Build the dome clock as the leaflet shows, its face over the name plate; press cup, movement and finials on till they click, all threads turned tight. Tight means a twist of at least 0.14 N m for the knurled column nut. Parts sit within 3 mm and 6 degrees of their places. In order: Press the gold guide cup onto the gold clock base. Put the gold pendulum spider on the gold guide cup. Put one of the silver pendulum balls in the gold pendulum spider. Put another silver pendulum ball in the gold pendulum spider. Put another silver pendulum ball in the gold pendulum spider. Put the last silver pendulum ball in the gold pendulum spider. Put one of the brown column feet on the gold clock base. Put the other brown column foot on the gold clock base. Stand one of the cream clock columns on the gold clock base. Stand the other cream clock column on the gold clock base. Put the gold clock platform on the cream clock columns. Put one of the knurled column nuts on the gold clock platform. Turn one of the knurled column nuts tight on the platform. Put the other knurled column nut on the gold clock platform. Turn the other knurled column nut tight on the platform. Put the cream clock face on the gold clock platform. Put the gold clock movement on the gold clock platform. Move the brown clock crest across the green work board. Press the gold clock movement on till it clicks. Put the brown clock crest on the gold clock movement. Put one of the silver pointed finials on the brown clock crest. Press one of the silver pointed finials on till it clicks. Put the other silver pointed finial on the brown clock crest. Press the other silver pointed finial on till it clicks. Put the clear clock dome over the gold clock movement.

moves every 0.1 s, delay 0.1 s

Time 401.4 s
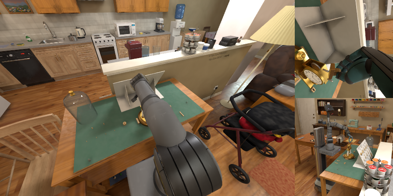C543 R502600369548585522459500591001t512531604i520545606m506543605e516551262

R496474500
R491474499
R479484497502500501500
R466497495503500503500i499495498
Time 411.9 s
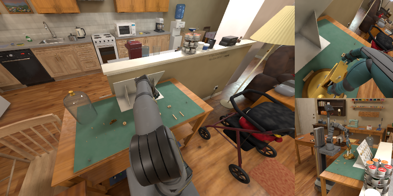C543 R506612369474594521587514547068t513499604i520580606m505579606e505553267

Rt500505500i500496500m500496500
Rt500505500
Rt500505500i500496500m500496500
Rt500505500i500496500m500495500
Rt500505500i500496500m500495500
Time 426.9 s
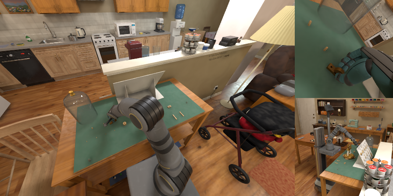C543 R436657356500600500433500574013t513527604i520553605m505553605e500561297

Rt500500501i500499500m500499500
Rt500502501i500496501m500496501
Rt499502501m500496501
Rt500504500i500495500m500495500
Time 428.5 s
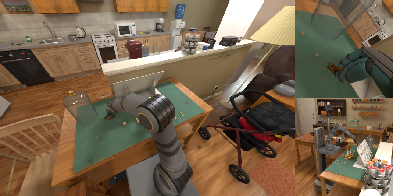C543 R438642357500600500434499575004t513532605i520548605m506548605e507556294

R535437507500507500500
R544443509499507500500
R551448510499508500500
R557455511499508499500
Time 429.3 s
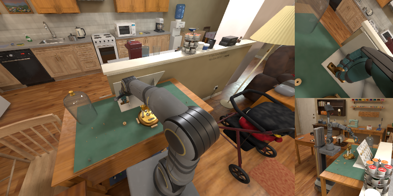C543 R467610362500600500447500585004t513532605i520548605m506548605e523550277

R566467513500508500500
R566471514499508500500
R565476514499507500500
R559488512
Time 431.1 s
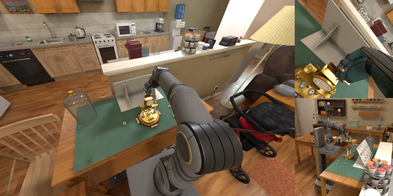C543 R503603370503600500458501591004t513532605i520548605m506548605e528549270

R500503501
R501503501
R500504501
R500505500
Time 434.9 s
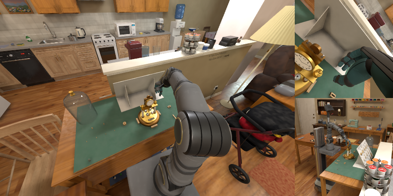C543 R522608377503600500462501592022t512522605i520556606m506556606e528549276

R564530525500505500500
R563530525501505500500
R563530525501506501500
R563530525501506501500
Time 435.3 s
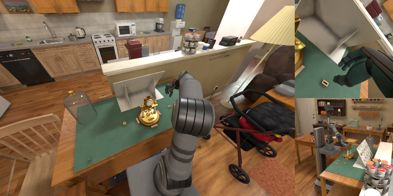C543 R542617385503600500466501594022t512522605i520556606m506556606e528551288

R563530525500506501500
R563530525500505501500
R563531525501505501500
R563531524501505501500
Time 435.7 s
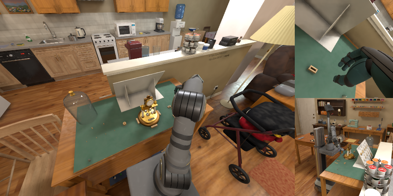C543 R561627393501600499472501596022t512522605i520556606m506556606e532557302

R562533524501505500500
R559536523501505500500
R554540521501504500500
R547544519501504500500
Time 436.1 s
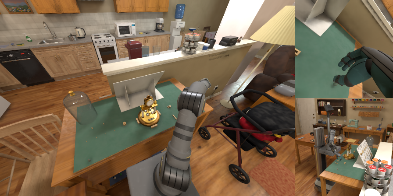C543 R580637400500600500477500597022t512522605i520556606m506556606e542568315

R535541514
R522535509
R510522504
R504511502
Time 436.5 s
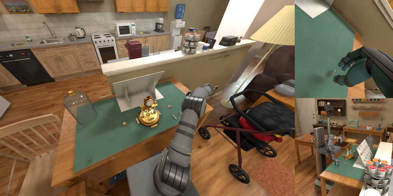C543 R591650404500600500479500598022t512522605i520556606m506556606e551580322

R500504501500500500500
hold
hold
hold
R498504503
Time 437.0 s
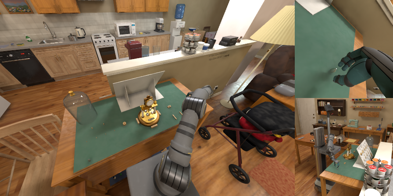C543 R592652405500600500480500598022t512522605i520556606m506556606e552582322

R496509506
R495515507
R495518507t500504499i500498499m500498499
R496517504t500503499
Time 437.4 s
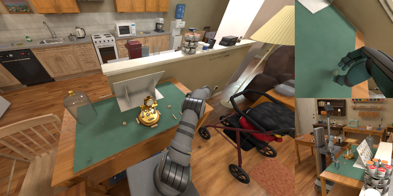C543 R591654406500600500479500598022t512522605i520556606m506556606e552583323

R498514502i500498500
Rt500501500
R500504500
hold
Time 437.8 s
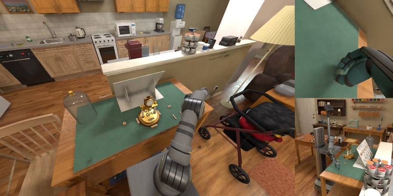C543 R590659407500600500479500598017t513525604i520554605m506554605e552586324

Rt500502500i500497500m500498500
Rt500504500i500494500m500496500
Rt500504500m500496500
Rt500504500i500494500m500495500
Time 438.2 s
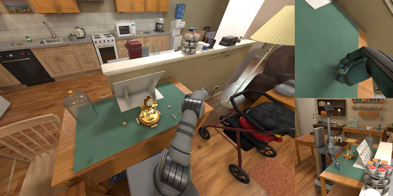C543 R590659407500600500479500598011t513527604i520550606m506552605e552586324

Rt500504500i500494500m500495500
Rt500503500i500496500m500495500
Rt500502499i499497499m499500500
Rt501507498i498497498m499499499
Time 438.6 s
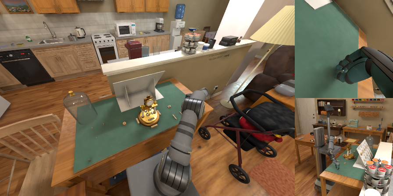C543 R590659407500600500480500598006t513529605i521546606m506548606e552586324

R500499500t501510497i498496498m499498498
R499491500t501509497m500497498
R496481499i499495498m500496498
R486467494i499494498
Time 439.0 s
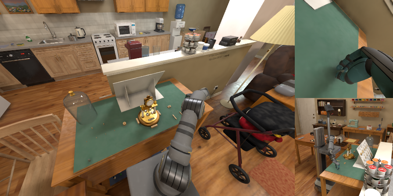C543 R590658407500600500480500598004t512530604i520546606m505548605e552586324

R474457489500501500500
R461453483500502500500e466453478
R451454479
R445458477500502500500
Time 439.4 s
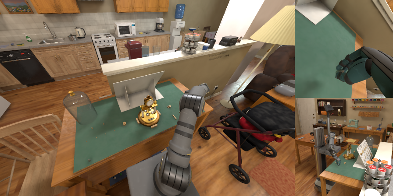C543 R582646404500600500481500598004t512530604i520545605m505548605e547576320

R441461475500503501500
R439464474
R438465473499503501500
R438466473499503500500
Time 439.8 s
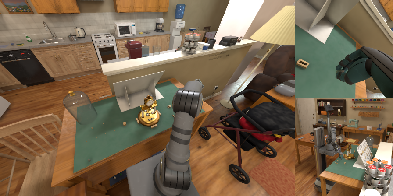C543 R565633396500600501484499599004t512530604i520545605m505548605e535562309

R438466474499503500500
R438466474499503500500
R438466474499503500500
R438467474499503500500
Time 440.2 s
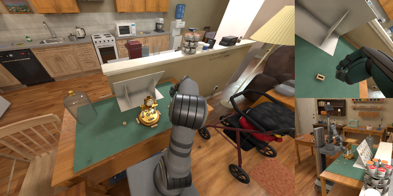C543 R545623388500600501487499599004t512530604i520545605m505548605e528553293

R438467474500503500500
R438466474500503501500
R439466474
R442468476499502500500
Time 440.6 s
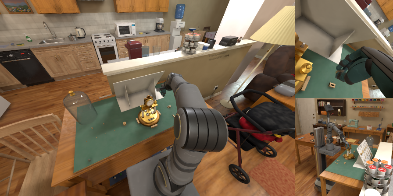C543 R526613379500600501490499599004t512530604i520545605m505548605e528550278

R447471478499502500500
R459480483
R472488489
R485495494
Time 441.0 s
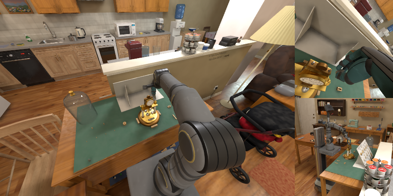C543 R510604373500600500492500600004t512530604i520545605m505548605e530549270

hold
hold
hold
hold
hold
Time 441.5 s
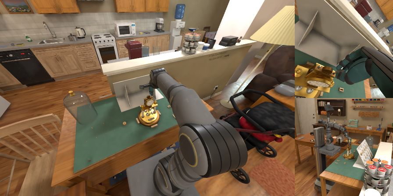C543 R508603371500600500492500600004t512530604i520545605m505548605e530549269

R500502501502500500500
R499504501503500500500
R499505501
R499505501502500500500
R500504501
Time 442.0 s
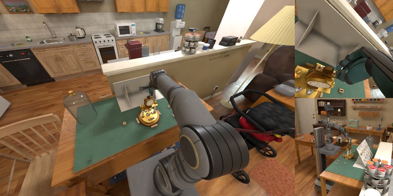C543 R507604372500600502492498600004t512530604i520545605m505548605e530549269

hold
R501503501
R500503501
R500505501
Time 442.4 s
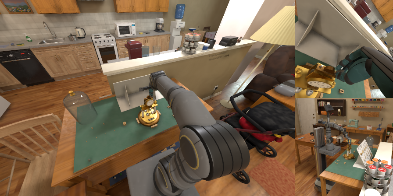C543 R507606372500600503492497600004t512530604i520545605m505548605e530549269

R500506501
hold
hold
hold
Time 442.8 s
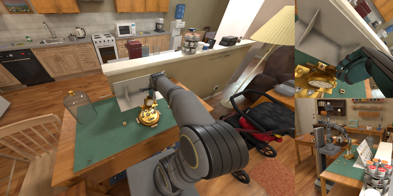C543 R507607372500600503492497600004t512530604i520545605m505548605e530549269

Rt501506498i499497499m500497499
Rt500502500i500499500m500499500
Rt500499500i500501500m500501500
Rt500499500i500501500m500502500
Rt500498500i500502500m500502500
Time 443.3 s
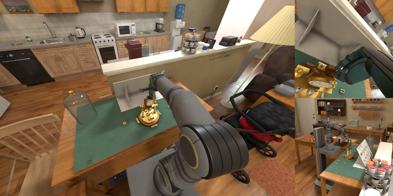C543 R507607372500600503492497600006t512529604i521546606m505548605e530549269

Rt500498500i500502500m500503500
Rt500496500i500504500m500504500
Rt500497500i500505500m500503500
Rt501499500i500505500
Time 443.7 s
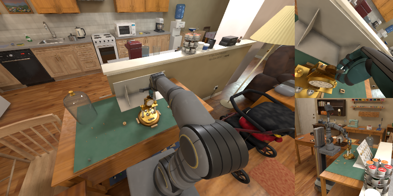C543 R507607372500600503492497600011t512527604i521549606m505552605e530549269

Rt501500500
Ri499502500
R501496501m500501500
R501493501t500503500i500496499m500498500
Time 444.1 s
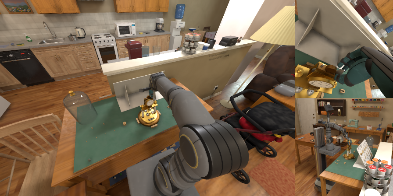C543 R507607372500600503492497600016t513525604i520554606m505553605e530549269

R501492501t500505500i500494499m500496500
R501495500i500494500
Rt500504500i500496500m500495500
Rt500504500i500496500m500496500
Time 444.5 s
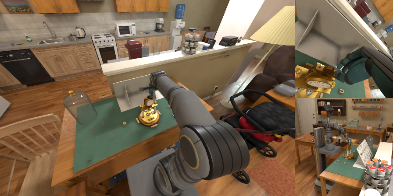C543 R507605372500600503492497600007t513529604i520548605m505550605e530549269

Rt500504500i500495500m500495500
Ri500495500m500495500
Rt500501500i499499500m500499500
Rt501506497i499498498m500498498
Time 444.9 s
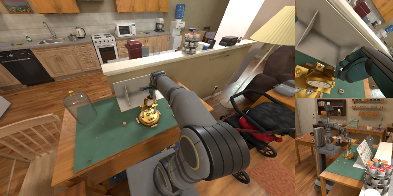C543 R508605372500600503492497600002t513531605i521544606m505546606e530549268

Rt501512496i499497498m500496497
Rt501513495i499495498m500495497
R500501501m499494497
R500502501t501510496i498494498m499493496
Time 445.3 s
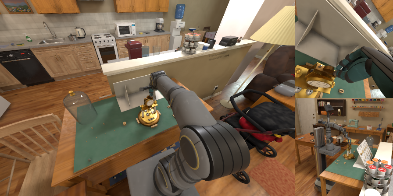C543 R508605372500600503492497600000t513534604i520545605m506547606e530549269

R500504501m499492496
R500506501t502509497
R500508501
R501509501
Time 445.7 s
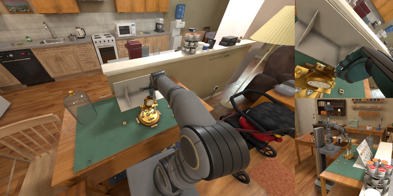C543 R507606372500600504492496600000t512534604i520544605m505547605e530549269

R501509501
R501510501
hold
hold
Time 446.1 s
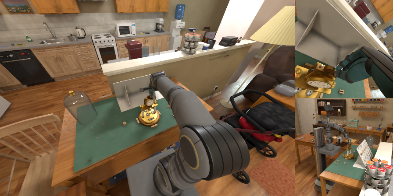C543 R507606372500600504492496600000t512533604i520544605m505547605e530549269

R500507501t502511496m500494497
R500504501
hold
hold
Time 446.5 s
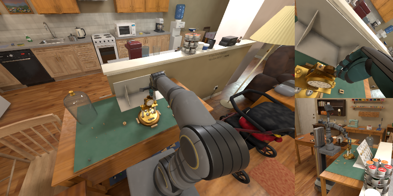C543 R507606372500600504492496600000t512534604i520544605m505547605e530549269

hold
R501507501
R501510501
R501512501
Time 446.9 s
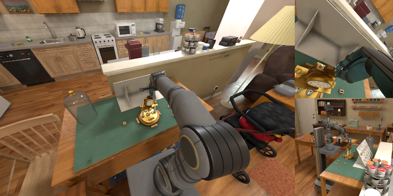C543 R507606372500600504492496600000t512534604i520544605m505547605e530549269

R500512501
R500512501
hold
R500509501
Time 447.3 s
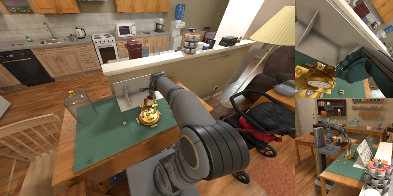C543 R507606372500600505492495600000t512533604i520544605m505547605e530549269

R501505501
hold
hold
R500504501
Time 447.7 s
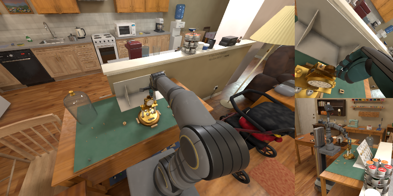C543 R508606372500600504492496600000t512533604i520544605m505547605e530549269

hold
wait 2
R501503502
R501501502t501508498i499497499m500495498
Rt500503499i500499499m500498499
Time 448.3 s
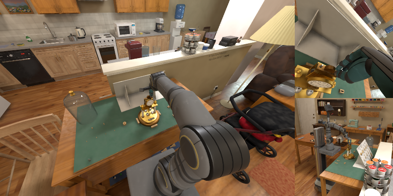C543 R507606372500600504492496600000t512533604i520544605m505547605e530549269

Rt500499500i500501500m500501500
Rt500499500i500501500m500502500
Rt500498500i500502500m500503500
Rt500498500i500503500m500503500
Rt501494500i500508500m500505500
